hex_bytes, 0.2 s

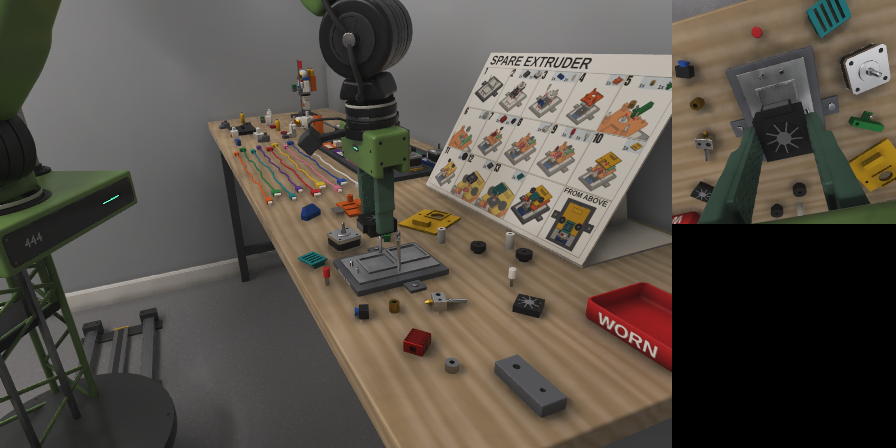R 41 243 574, 2 100 5, -34 -4 94, 39. Base. Camera 317, -3 38 92, 100 7 0

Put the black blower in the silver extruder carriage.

8127FB93D800800800A97800800800
